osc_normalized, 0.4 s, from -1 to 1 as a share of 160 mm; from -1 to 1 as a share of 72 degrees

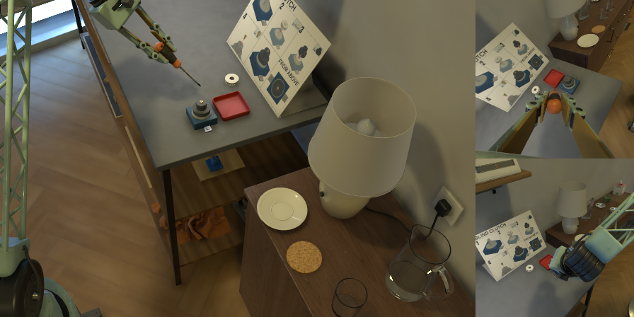R 573 682 211, 57 -29 -77, -78 -48 -39, 32. Camera 251 -539 1266, 27 56 -78, 92 -39 4

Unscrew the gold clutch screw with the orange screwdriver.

[0.143, -0.170, 0.182, 0.126, 0.118, -0.152, 1.00]
